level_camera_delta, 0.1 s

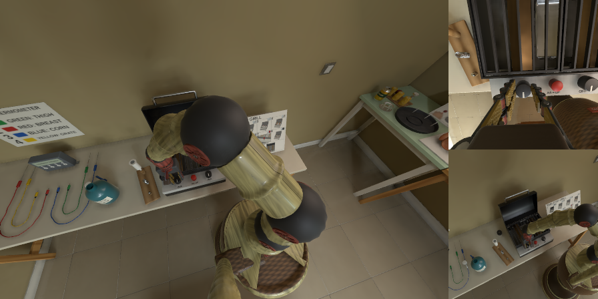R -254 770 298, 0 100 0, 97 0 25, 36. Base. Camera 942, 0 85 53, 100 0 0

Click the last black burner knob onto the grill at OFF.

R501506500501501500464 B500500500
